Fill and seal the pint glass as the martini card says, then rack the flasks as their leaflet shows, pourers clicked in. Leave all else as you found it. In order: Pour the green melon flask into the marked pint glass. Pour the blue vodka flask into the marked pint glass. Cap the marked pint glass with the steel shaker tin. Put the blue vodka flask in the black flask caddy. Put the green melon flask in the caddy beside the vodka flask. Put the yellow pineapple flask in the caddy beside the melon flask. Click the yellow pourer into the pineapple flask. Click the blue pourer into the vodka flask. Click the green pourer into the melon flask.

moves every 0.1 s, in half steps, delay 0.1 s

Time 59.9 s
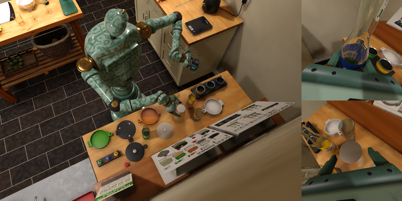C564 R554820392570571492489500401095e445781382 L599826494593535488487500401057e549770564

R523526497
R513512499
hold
R498498501
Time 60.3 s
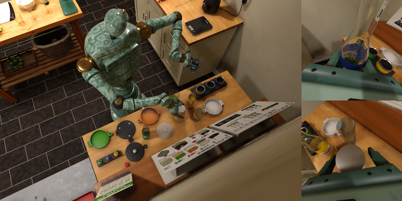C564 R560826391569572492489500401095e450783387 L599826494593534488487500401057e549770564

R498498501500500500460
R498500501500500500460
R498498501500500500460
R498498501500500500490
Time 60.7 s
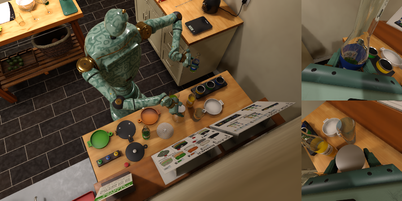C564 R560826391570571492489500401071e450783387 L599826494593534488487500401057e549770564

R498496501500500500490
R500488500500500500490
R500476500
R498460501
